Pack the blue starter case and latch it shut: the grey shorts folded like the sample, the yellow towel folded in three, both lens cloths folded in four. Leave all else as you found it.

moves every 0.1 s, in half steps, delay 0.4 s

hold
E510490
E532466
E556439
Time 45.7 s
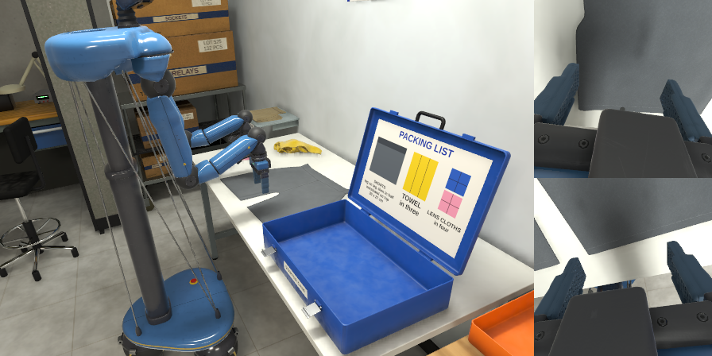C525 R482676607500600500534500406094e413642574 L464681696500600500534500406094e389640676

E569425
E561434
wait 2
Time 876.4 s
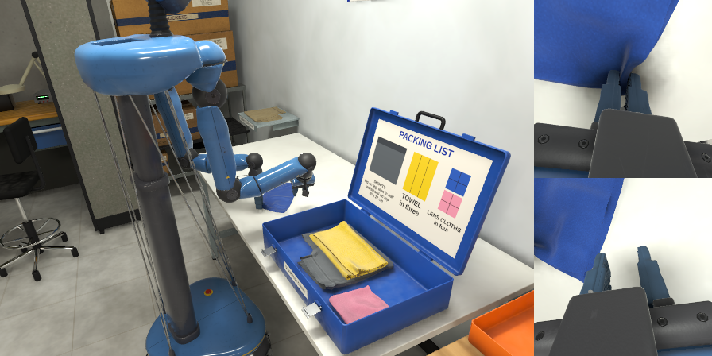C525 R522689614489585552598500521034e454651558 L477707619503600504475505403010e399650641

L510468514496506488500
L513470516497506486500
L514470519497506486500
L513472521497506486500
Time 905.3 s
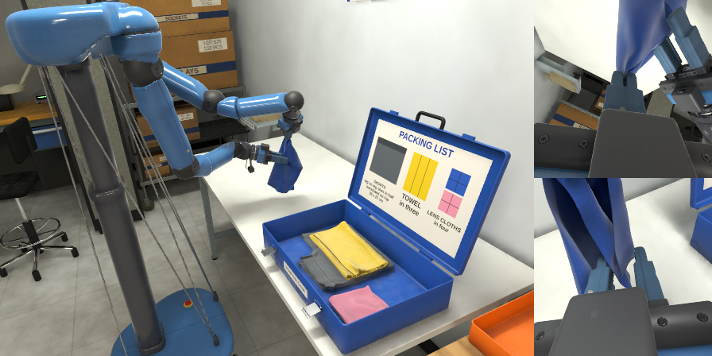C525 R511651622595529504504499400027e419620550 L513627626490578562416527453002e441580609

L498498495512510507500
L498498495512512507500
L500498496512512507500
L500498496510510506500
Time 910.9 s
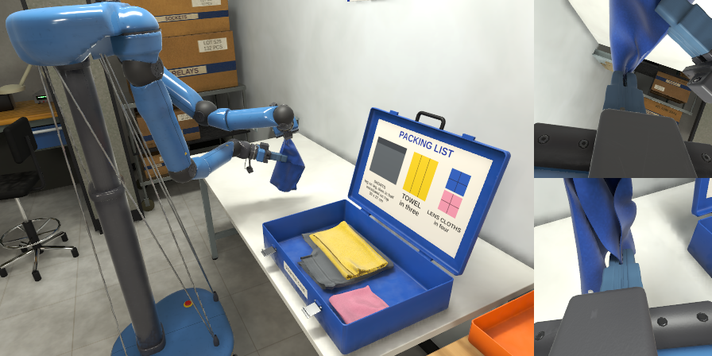C525 R510649620594532511515489402002e416622544 L511624623508564577404526488002e432591605

R493490484482484501500 L494492500481504488500
R491488484483484504500 L492492499481504488500
R491486484483486504500 L491492501481504488500
R491488484482486501500 L491494501481502488500
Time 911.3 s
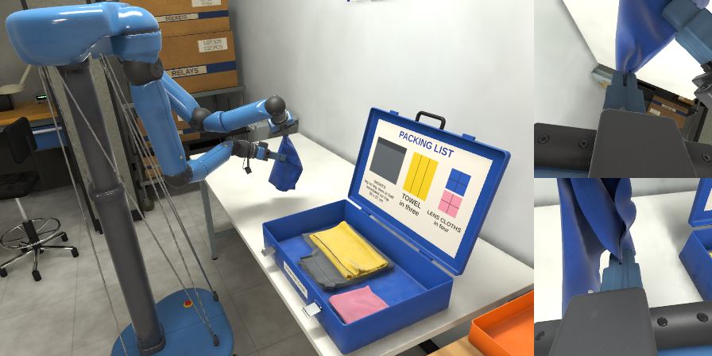C525 R509647617592535516525478406002e414623540 L510623623516572568406533487002e427597607

R491486484482484501500 L491494501482502486500
R491486484481484503500 L491492501484504487500
R491486484483486504500 L489492500483504489500
R491486484484486502500 L490492498483504489500
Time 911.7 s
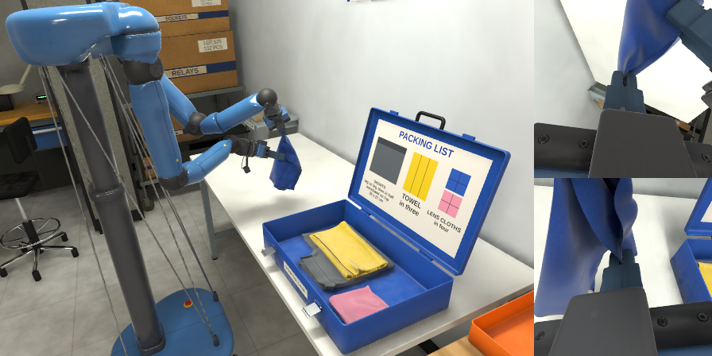C525 R507644613589540522537465414002e411623533 L508621623526580554410540484002e421603612

R491484486482484501500 L490494498485504490500
R493484484481484503500 L489492500485502490500
R493484484481486503500 L489492500485502490500
R493484486481486503500 L489494500485504490500
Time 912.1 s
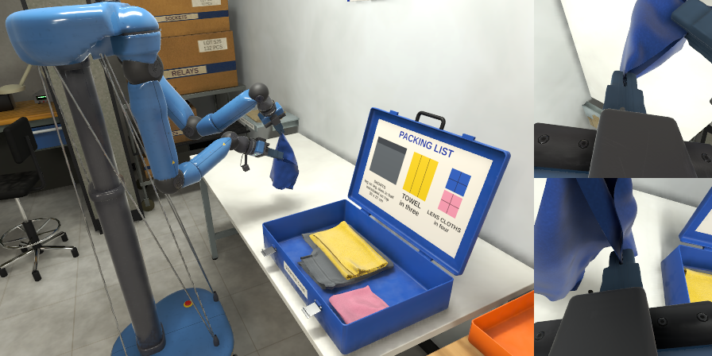C525 R505641609585545527548455424002e408624529 L506620623535583543414546481002e417607615

R493484486481484503500 L489494500487504490500
R493482486481484503500 L489492500486502492500
R493480486484486502500 L487490499488502493500
R494480489484486502500 L487492499490502492500
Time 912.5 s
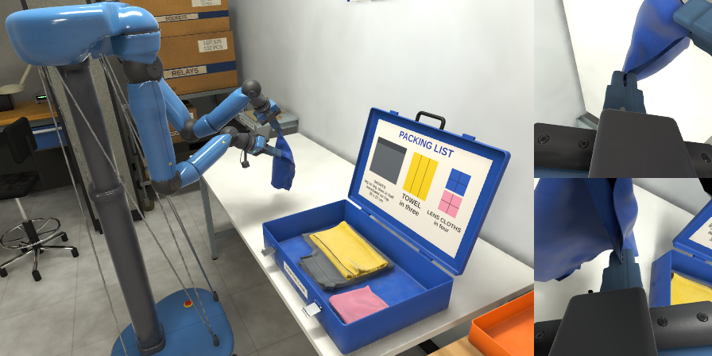C525 R504638606581550529556448436002e407624528 L504618623542585533416550477002e413610617

R494482489481484503500 L487492499490502492500
R494480489481484503500 L487492499490502494500
R496478490481486503500 L487494499490502494500
R496478490481486503500 L487492499491502494500
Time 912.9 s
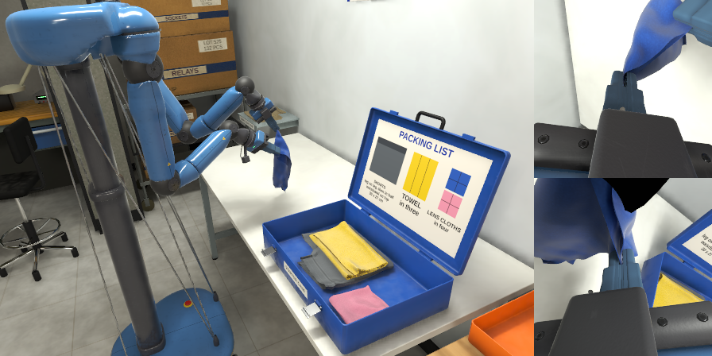C525 R502633603576557532565441452002e406624527 L501616622549584523420554474002e408613620

R494480489483484504500 L486492499493502495500
R493480491484484502500 L486492499493502495500
R495478491482486501500 L487492499495500496500
R495478491481486503500 L486494499495500496500
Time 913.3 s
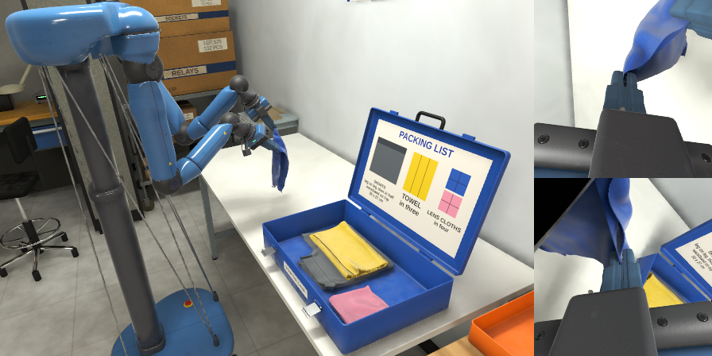C525 R501630601571562532570437467002e408624529 L499615622553583516422555471002e405615622

R494478493483484504500 L486494499
R495476496483484504500 L486492499499502497500
R495478496481486503500 L486492499498502499500
R495476496481486503500 L486492499498500499500
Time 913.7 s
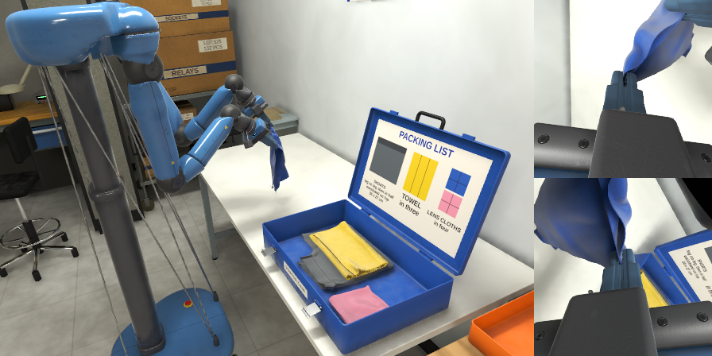C525 R500625599566568531574435484002e410624531 L496613621556582512423556469002e402616623

R493476495481484503500 L486494499
R493478495481484503500 L484494498498500499500
R493478495484486502500 L484492498
R493476497484486502500 L486492499
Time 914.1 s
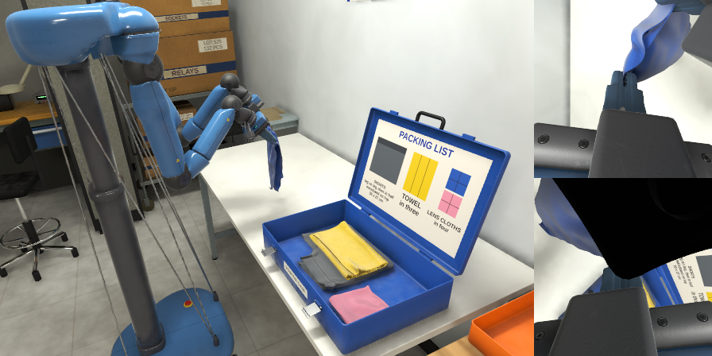C525 R498619598560574529577436504002e416623537 L492612621557582509424557468002e399617624

R494478498484486502500 L486494499
R497482497486488503500 L487496499
R497486497490492503500 L492496499
R498492499493496501500 L496498500
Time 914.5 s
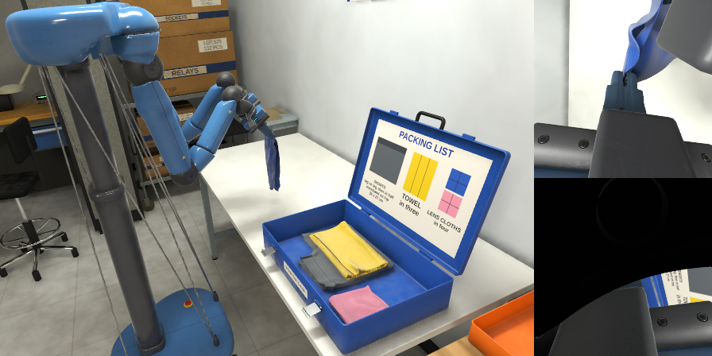C525 R497615597556578526577439519002e420622540 L489610620558581508424557468002e398618624

R498496499
hold
hold
hold
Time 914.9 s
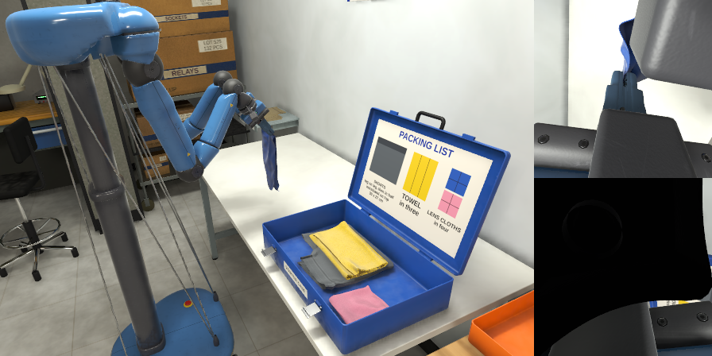C525 R496612597553582522576442531002e425620545 L487609620558581508424557468002e397618623

hold
hold
hold
hold
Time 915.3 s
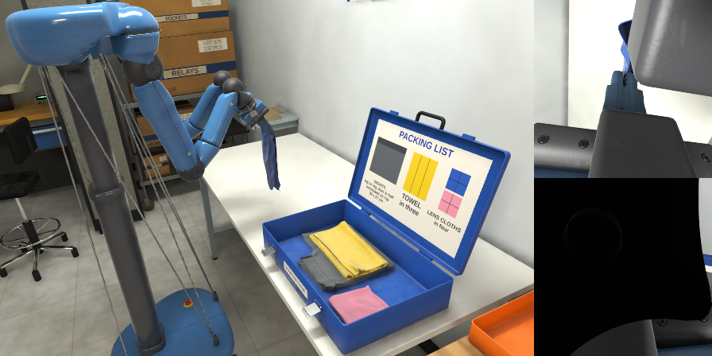C525 R496611597553582522576443532002e425620545 L487609620558581508424557468002e397618623

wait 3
R500496500 L499500504503498499500
R502492501501500498500 L500496504
R504486501501500496500 L502492505503500497500
R506478502504500495500 L504488506503500497500
R505476504504500495500 L504486506503498497500
R505478504501500496500 L504486506506498496500
R504482501501500496500 L504492506
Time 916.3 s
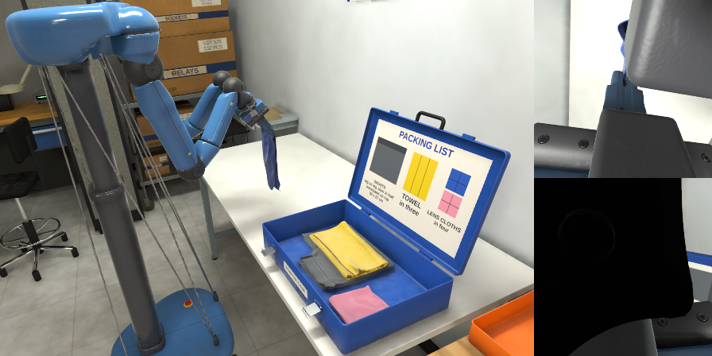C525 R496610597554581522575442532002e425620546 L487608620559581509425558468002e397618623

R503488499 L502496505503500499500
R503492499 L500498504
hold
R501498498
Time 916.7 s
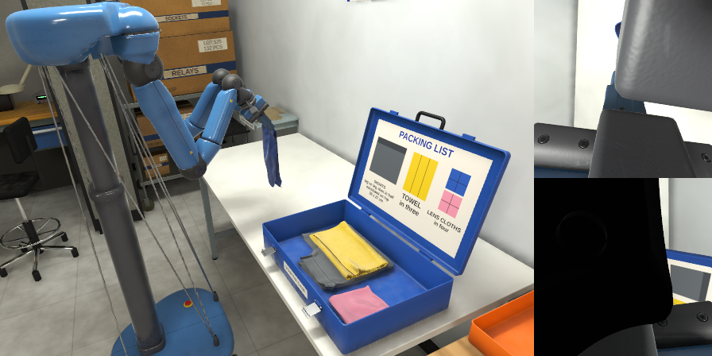C525 R497606598556580524573439531002e427619548 L488605621561578511427561469002e398618623

hold
hold
hold
B500498500
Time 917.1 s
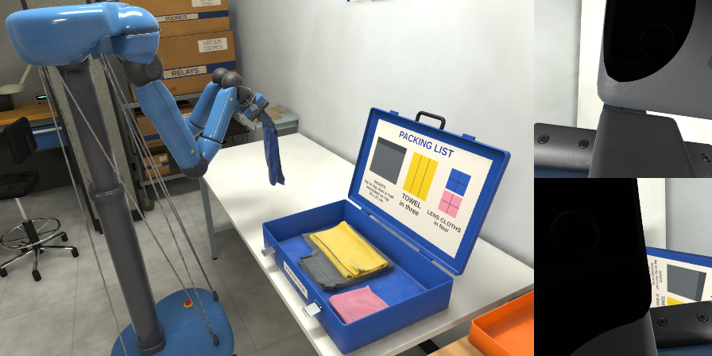C525 R498605598556579524573439531002e427619548 L488605621562578511427562470003e398618623

B501494500
B502488500
B502482501
B503476501
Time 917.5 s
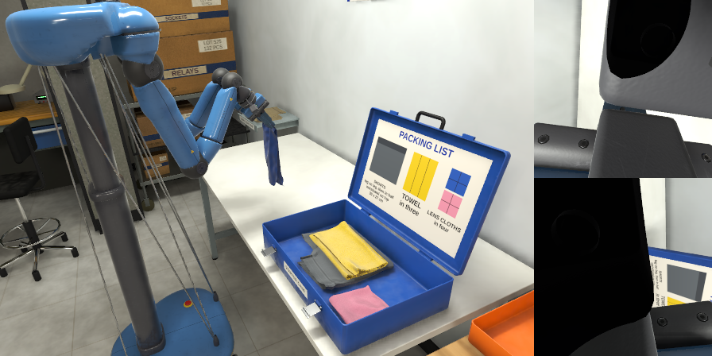C525 R498605598556579524573439531002e427619548 L488605621562578511427562470003e398618623

B504471501
B504465501
B505461501
B506457501
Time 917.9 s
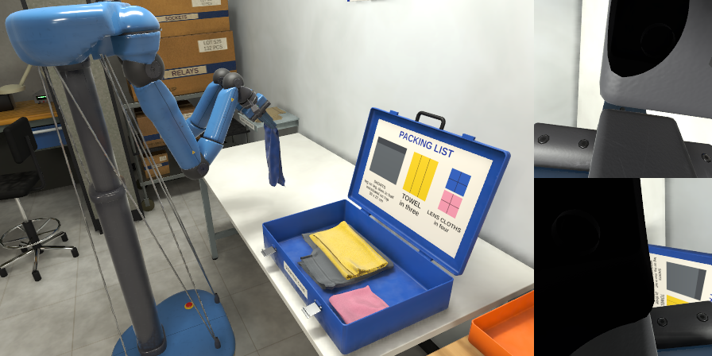C525 R500605594556579524573439531002e431619541 L491605616562578511427562469003e402618616

B506453502
B506448502
B507445502
B508442502
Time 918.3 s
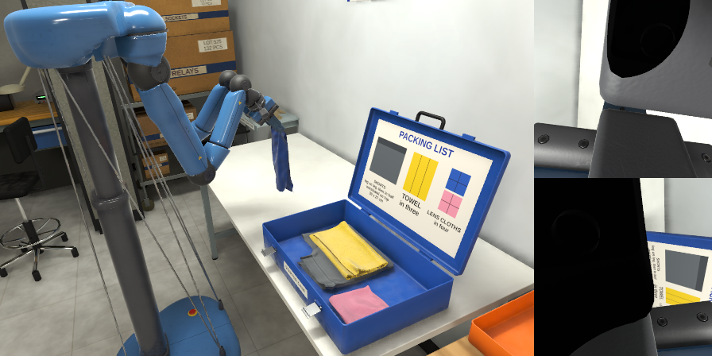C525 R508605580556579524573439531002e440619527 L499605602562578511427562469003e411618602

B508440502
B508438502
B508436502
B508435502
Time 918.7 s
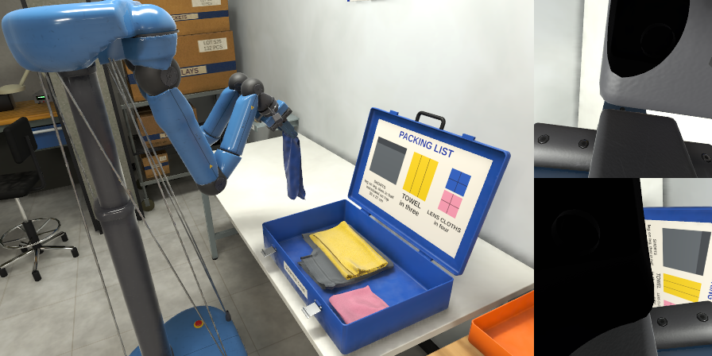C525 R518605563556579525572439531002e449619511 L509605585562578511428562469003e419618586

B508435502
B508435502
B508436502
B508437502
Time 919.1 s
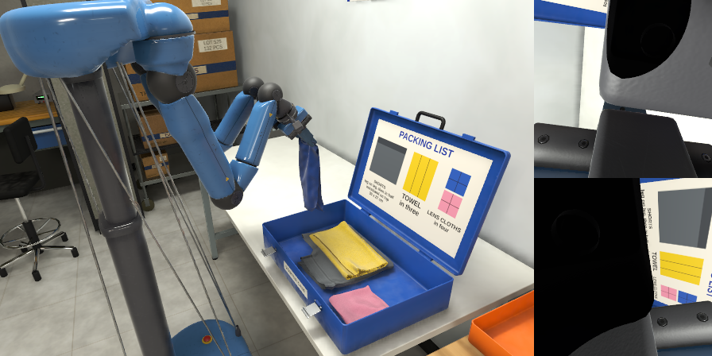C525 R534605537556579525572439532002e467619482 L524605559561578512428562468003e437618556

B508438502
B508440502
B508444502
B507446502
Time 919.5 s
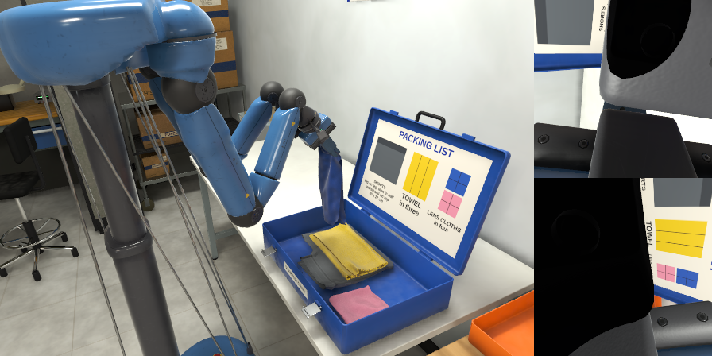C525 R547605515556579525572439532002e478619463 L537605537561578512428562468003e447618537

B506449501
B506454501
B505458501
B505463502
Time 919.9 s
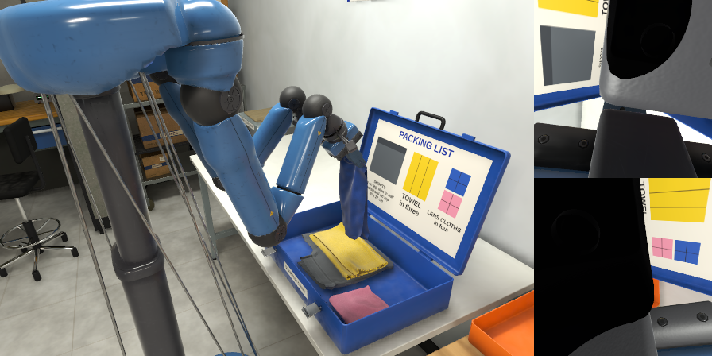C525 R561605493556579526572439533002e492619441 L551605515561578513428562468003e461618515

B504468501
B504473501
B503478501
B502484501
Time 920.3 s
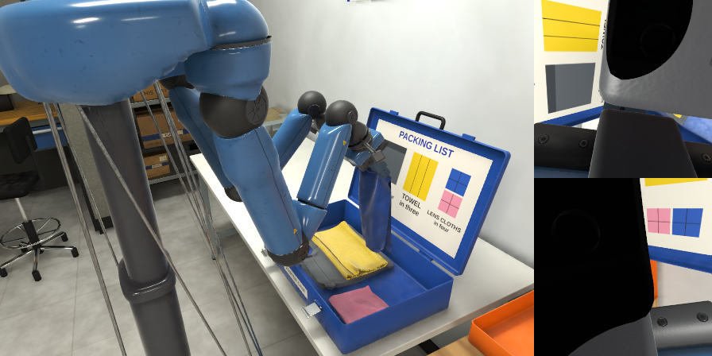C525 R572605475555579526572439533002e503619423 L562605497561578513428562467003e472618497

B501490500
B500495500
hold
hold
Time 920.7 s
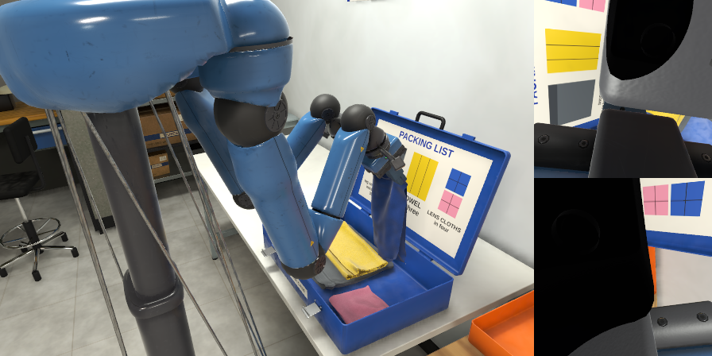C525 R579605464555579526572439533002e511619411 L569605486561578513428561467003e479618485

hold
hold
hold
hold
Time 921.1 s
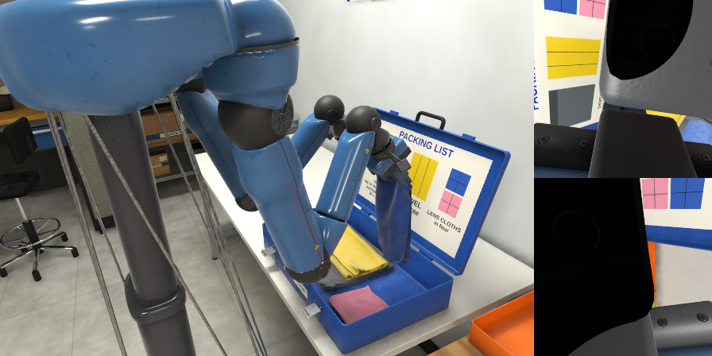C525 R580605463555579526572439533002e511619410 L569605485561578513428562467003e480618484

hold
hold
hold
R499500502500500500500 L499500502500500500500
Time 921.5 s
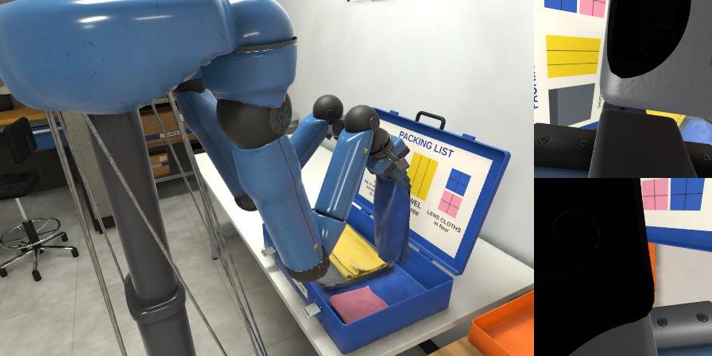C525 R580605463555579526572439533002e511619410 L569605485561578513428562467003e480618484

R500500500 L500500500
hold
hold
hold
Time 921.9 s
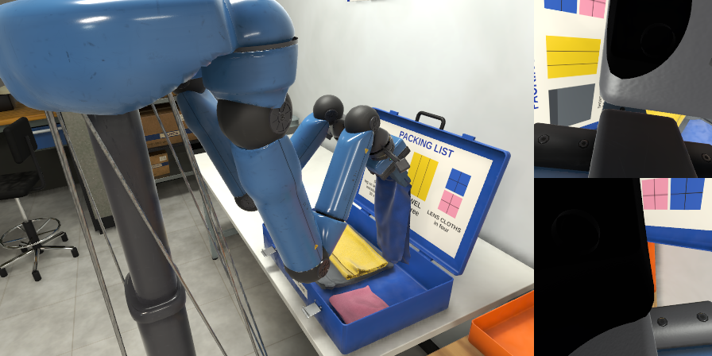C525 R580605463555579526572439533002e511619410 L569605485561578513428562467003e480618484

hold
hold
hold
hold
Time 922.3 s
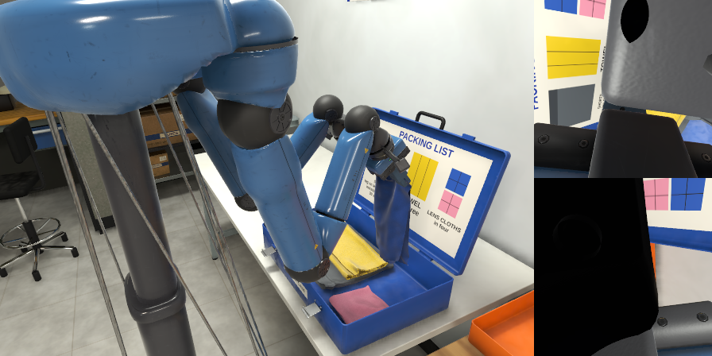C525 R580605463555579526572439534002e511619410 L569605485561578513428562467002e480618484

hold
hold
R500502496 L501504498
R499506493 L500508496
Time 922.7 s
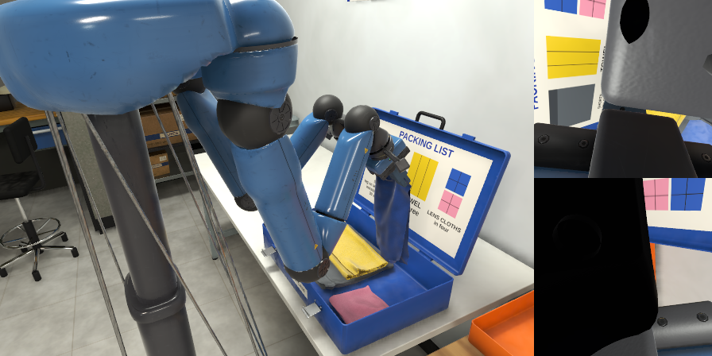C525 R580605463555579526572439534002e511619410 L569605485561578513428562467002e480618484

R499512487500502500500 L500514491
R499518482499504502500 L500522485501502503500
R497524477 L499528482
R497528477499502502500 L499532482499502502500
R498530479499504502500 L499534482498502504500
